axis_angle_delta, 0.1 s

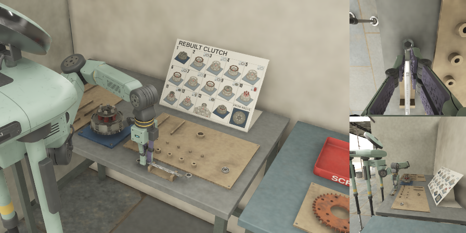R 478 -159 27, 0 0 -100, 99 12 0, 11. Base. Camera -301 -855 856, 68 50 -53, 61 -79 3

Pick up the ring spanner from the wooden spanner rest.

position: 0.0 0.0 0.6; gripper: 0.0
